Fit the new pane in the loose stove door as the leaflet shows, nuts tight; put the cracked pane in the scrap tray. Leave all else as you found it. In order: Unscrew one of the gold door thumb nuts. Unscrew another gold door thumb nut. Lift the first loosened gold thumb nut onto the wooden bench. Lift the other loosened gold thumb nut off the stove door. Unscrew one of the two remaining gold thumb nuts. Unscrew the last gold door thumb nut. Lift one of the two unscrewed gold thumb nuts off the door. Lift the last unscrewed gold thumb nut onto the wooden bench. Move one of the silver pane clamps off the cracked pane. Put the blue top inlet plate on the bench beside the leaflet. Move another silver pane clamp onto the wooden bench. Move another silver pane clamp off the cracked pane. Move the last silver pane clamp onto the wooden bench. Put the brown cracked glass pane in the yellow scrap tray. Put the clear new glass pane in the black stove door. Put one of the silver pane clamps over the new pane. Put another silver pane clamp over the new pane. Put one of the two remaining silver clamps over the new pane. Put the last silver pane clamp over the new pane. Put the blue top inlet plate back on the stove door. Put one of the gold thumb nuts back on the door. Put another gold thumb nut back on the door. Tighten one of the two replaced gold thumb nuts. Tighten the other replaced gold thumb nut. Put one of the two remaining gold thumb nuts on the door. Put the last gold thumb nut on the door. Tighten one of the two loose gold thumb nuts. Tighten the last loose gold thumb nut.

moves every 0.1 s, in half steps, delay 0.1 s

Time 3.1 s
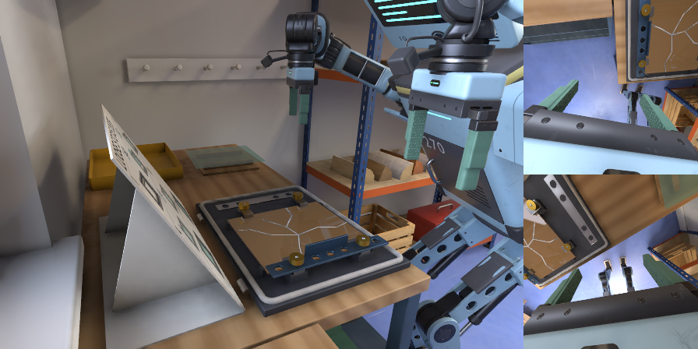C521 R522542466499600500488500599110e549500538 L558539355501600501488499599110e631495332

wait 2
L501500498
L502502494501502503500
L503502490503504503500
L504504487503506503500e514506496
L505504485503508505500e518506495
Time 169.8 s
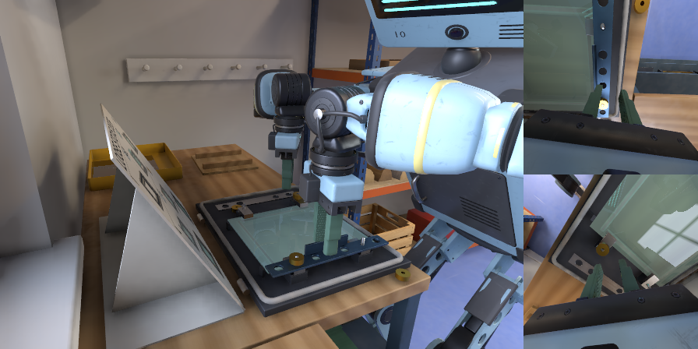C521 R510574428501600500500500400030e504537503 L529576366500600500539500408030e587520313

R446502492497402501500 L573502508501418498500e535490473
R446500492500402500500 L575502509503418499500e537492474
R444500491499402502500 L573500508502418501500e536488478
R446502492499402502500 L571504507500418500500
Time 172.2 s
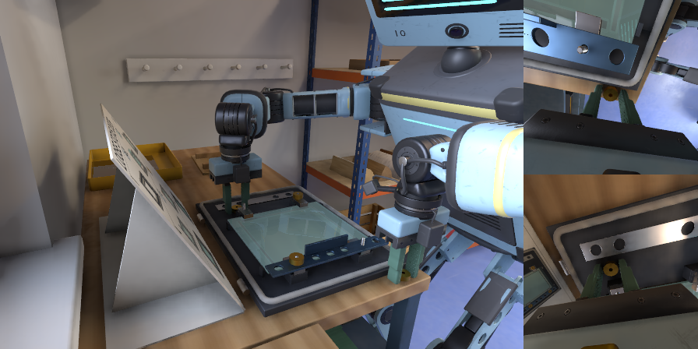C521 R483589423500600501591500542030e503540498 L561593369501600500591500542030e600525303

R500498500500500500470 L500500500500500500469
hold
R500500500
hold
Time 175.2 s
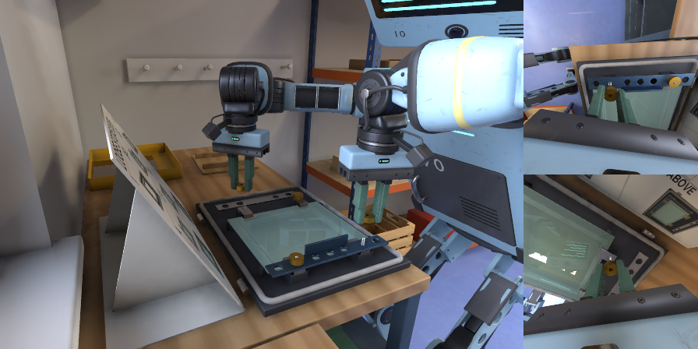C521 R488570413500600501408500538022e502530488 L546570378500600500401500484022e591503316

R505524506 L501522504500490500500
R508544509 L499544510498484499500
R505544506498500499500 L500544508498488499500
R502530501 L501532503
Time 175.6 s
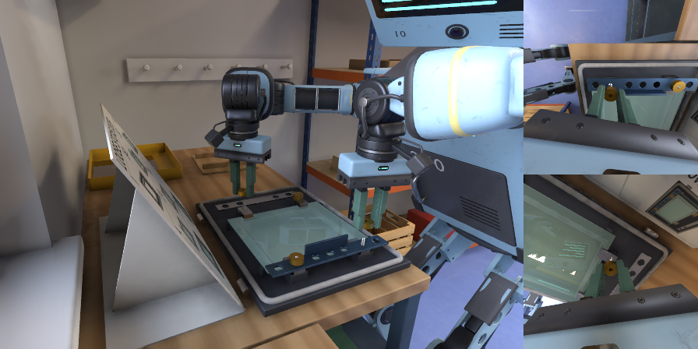C521 R488576414500600501408500538022e502534490 L546576379501600499403500477022e588506317

R500526500 L500526500
R500526500 L500526500
R500516500 L500516500
hold
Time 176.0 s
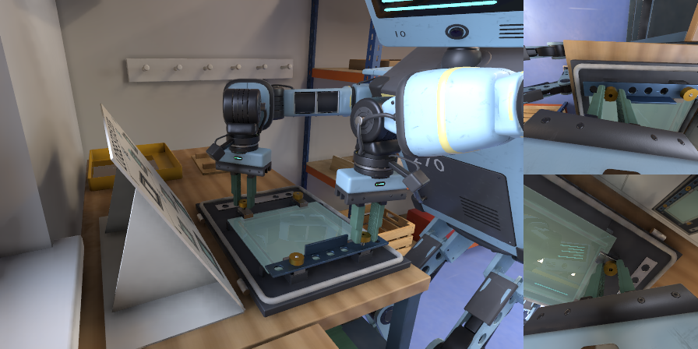C521 R488581414500600500408500538022e502536490 L546582379500600499403500476022e587508316

R500504500
hold
R500504500500508500500 L502502501500508500500
R500504500500548500500 L502502501500550500500e501504498
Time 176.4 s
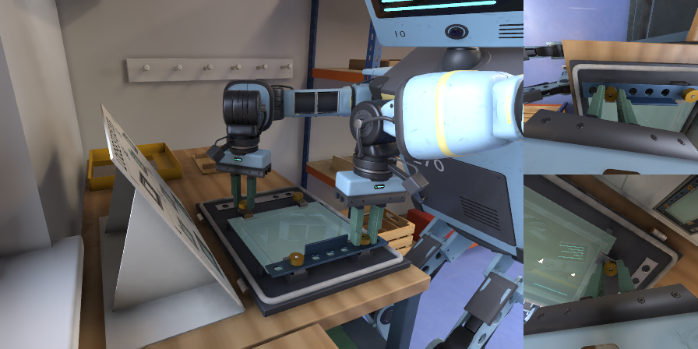C521 R488581414500600500409500540022e502536490 L546582379500600500402500478022e587509316

R500504500500592500500 L502502501501592498500
R500504500500612500500 L502502501501614498500
R500504500502618501500e500498500 L502502501499618497500e500512494
R500504500502618501500 L502502501499618497500
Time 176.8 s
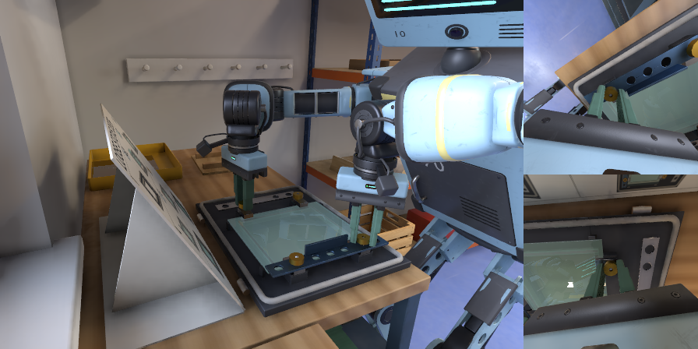C521 R488581414500600500461500592022e502537490 L545582379500600500414500552022e587511315

R500504500500618500500 L502502501499618497500
R500504500500618500500 L503502499499618497500e499512497
R500504500500618500500 L503502499499618497500
R500504500500618500500 L503502499497620497500
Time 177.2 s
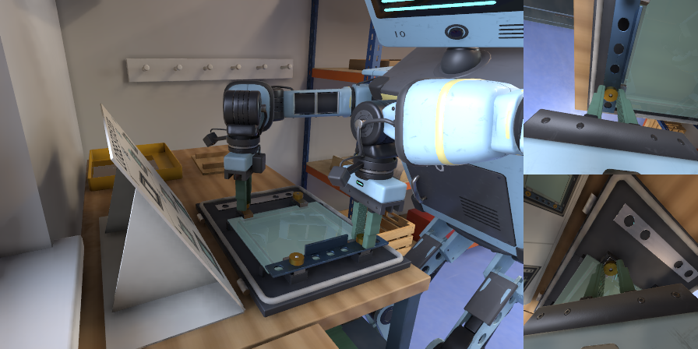C521 R488581414500600500555501583022e503537490 L545582379499600501496499600022e587514314

R500504500502618501500 L503502499497620497500e496514499
R500504500500620500500 L503502499497618497500
R500504500500620500500 L503502499497618497500e499508497
R500504500500618500500 L503502499498618499500
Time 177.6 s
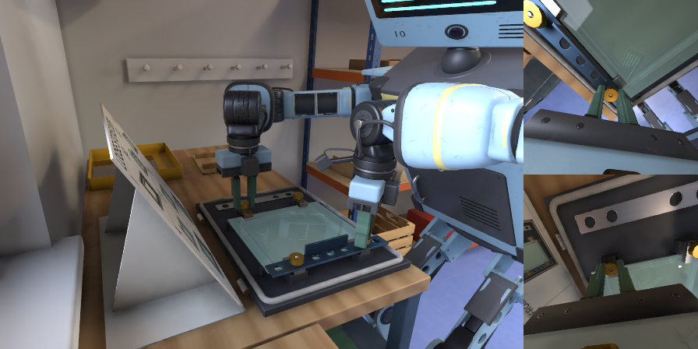C521 R489581414500600500599501511022e503538490 L545582379500600501574500567022e587517314

R500504500500618500500 L503502499498618499500e497510501
R501504498500618500500e500498500 L503502499496618499500
R500504500500618500500 L503502499496618499500
R500504500501618498500 L503502499499618497500e496510499
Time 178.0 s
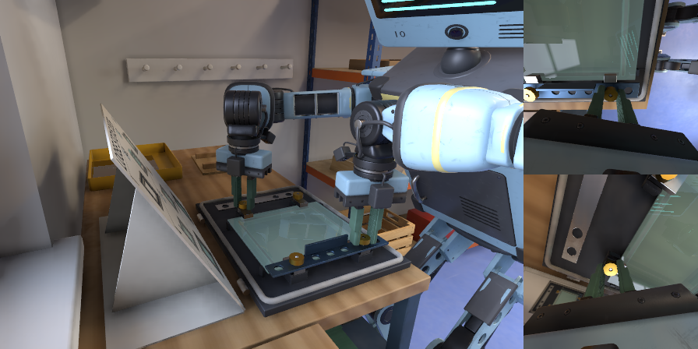C521 R489581414499600500579500439022e503538490 L545582379500600500600500497022e586520314

R500504500500618500500 L503502499499620497500
R500504500500618500500 L501502498499620497500e498508499
R500504500500620500500 L501502498499618497500
R500504500500620500500 L501502498498618499500e501506498
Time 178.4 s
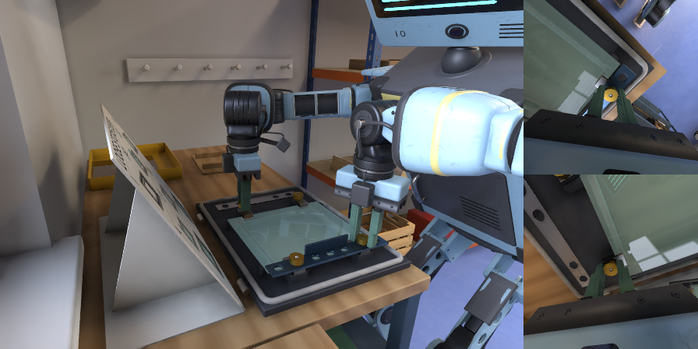C521 R489581414499600500504500400022e503540490 L546582379500600500562500421022e586522313

R500504500500618500500 L501502498498618499500
R500504500500618500500 L501502498497618497500
R500504500500618500500 L501502498497616497500e498504499
R500504500500618500500 L501502498498616499500
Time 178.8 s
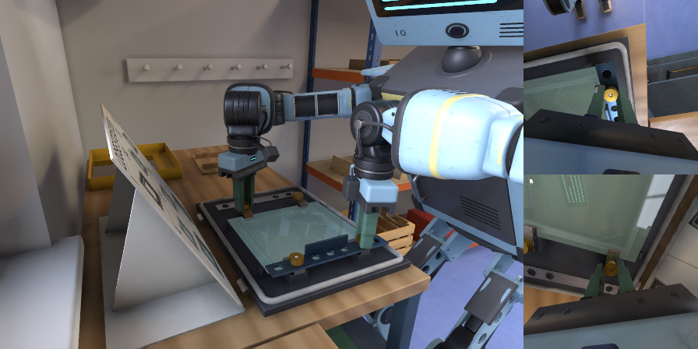C521 R489582414499600500426500433022e503541490 L546582379500600500479500402022e586523313

R500504500500610500500 L501502498498610499500
R500504500500570500500 L501502498498570499500
R500504500500526500500
L500502500498504499500
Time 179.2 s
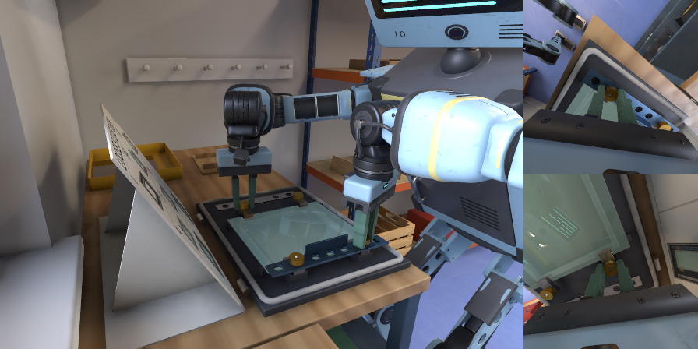C521 R489582414500600500402500479022e503542489 L546582379500600500433500426022e586525313

hold
hold
R500504500500500500510 L500502500498498499510
R500504500500500500507 L500502500498498499507
